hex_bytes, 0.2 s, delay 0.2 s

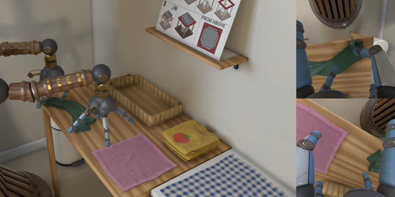R -163 908 1219, 0 100 0, -30 0 95, 195, tips 0 -110 179, 144 0 159, 0 109 179, -142 0 161. L -460 933 1532, 0 100 0, -95 0 30, 71, tips 0 45 179, 146 0 158, 0 -45 179, -146 0 157. Base. Camera 998, 3 52 86, 100 -5 0

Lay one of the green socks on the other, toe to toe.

8098228037FF8047D61C18008527FC80080080080078E7FB8008008008098137FA7FD80182BB0C8007E680080080080080081B800800800800800800800
